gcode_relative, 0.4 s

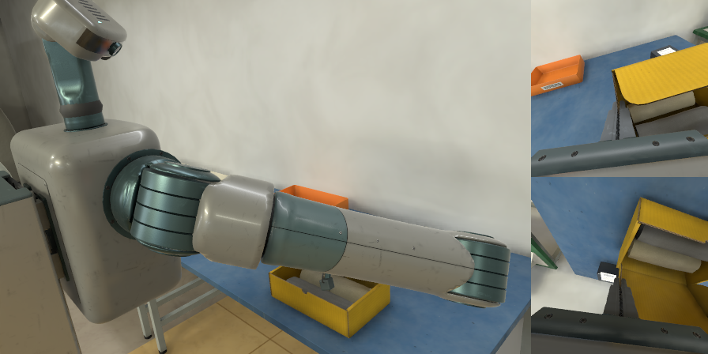R 624 -137 175, 78 8 -63, -15 99 -6, 3. L 613 152 177, 78 -5 -63, -11 -99 -6, 3. Base. Camera -156 -707 751, 61 73 -31, 74 -66 -11

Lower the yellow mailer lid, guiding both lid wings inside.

T1 G91 G1 X-5.5 Y9.1 Z-6.4 A4.5 B-2.6 C-8.7 S3.3
T2 G91 G1 X-4.4 Y-10.3 Z-6.0 A-4.8 B-2.9 C9.3 S3.3
